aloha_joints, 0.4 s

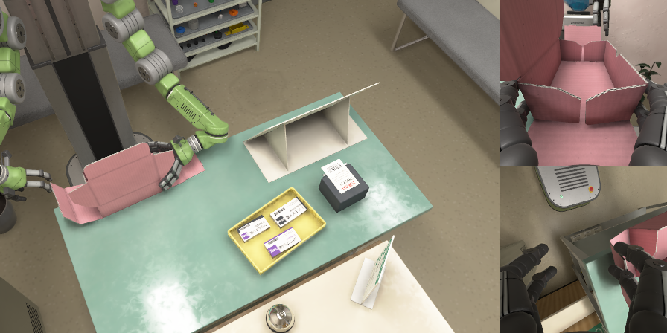R joints 25 -33 79 58 86 -156 -27, 385 -260 929, -8 36 -93, 26 91 33, 88, tips 18 -55 147, 18 49 147, -18 45 147, -18 -49 147. L joints 22 -2 34 42 122 -135 30, 454 104 895, 2 -98 -21, -100 -2 0, 126, tips 19 80 141, 18 -86 139, -18 -82 140, -18 80 141. Torso joints 774. Base. Camera 1343 -23 2266, -46 26 -85, 46 89 3
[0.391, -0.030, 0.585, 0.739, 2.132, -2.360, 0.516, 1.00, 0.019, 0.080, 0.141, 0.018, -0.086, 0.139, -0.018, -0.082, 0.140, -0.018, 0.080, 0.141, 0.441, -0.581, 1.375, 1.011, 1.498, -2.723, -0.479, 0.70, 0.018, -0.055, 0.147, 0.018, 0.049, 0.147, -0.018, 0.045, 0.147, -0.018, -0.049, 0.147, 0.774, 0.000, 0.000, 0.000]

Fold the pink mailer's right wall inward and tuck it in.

[0.390, -0.035, 0.585, 0.742, 2.130, -2.351, 0.515, 1.00, 0.019, 0.063, 0.146, 0.018, -0.060, 0.149, -0.018, -0.049, 0.148, -0.018, 0.046, 0.149, 0.425, -0.596, 1.440, 0.898, 1.680, -2.717, -0.526, 0.37, 0.018, -0.033, 0.146, 0.018, 0.016, 0.142, -0.018, 0.017, 0.142, -0.018, -0.016, 0.142, 0.774, 0.000, 0.000, 0.000]
